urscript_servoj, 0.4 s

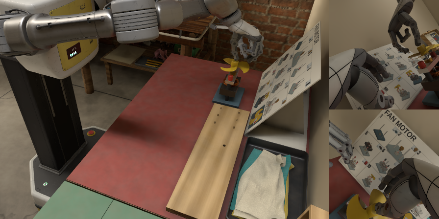R joints 105 21 -88 86 70 -65 79, 686 174 175, -1 0 -100, 96 28 -1, 28, tips 15 28 134, 25 73 135, 7 73 136, -11 44 71. L joints 26 68 -18 102 124 -27 -43, 689 325 120, 45 -58 -69, -54 43 -72, 39, tips 14 -23 134, 25 -79 136, 7 -79 135, -11 -80 132. Torso joints 563. Base. Camera 785 -778 677, -30 72 -63, 92 39 1
servoj([1.8294, 0.3587, -1.5355, 1.4940, 1.2150, -1.1431, 1.3805]) # right
rq_move(185) # right
set_thumb([0.015, 0.028, 0.134]) # right
set_index([0.025, 0.073, 0.135]) # right
set_middle([0.007, 0.073, 0.136]) # right
set_ring([-0.011, 0.044, 0.071]) # right
servoj([0.4514, 1.1890, -0.3158, 1.7716, 2.1707, -0.4775, -0.7567]) # left
rq_move(158) # left
set_thumb([0.014, -0.023, 0.134]) # left
set_index([0.025, -0.079, 0.136]) # left
set_middle([0.007, -0.079, 0.135]) # left
set_ring([-0.011, -0.080, 0.132]) # left
set_torso([0.563])
set_base([0.000, 0.000, 0.0000])

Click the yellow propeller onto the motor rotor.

servoj([1.8114, 0.3539, -1.5519, 1.4987, 1.1839, -1.1309, 1.3987]) # right
rq_move(178) # right
set_thumb([0.014, 0.026, 0.136]) # right
set_middle([0.007, 0.073, 0.135]) # right
set_ring([-0.011, 0.044, 0.070]) # right
servoj([0.4550, 1.1866, -0.3173, 1.7662, 2.1705, -0.4810, -0.7567]) # left
set_base([0.000, 0.000, 0.0003])
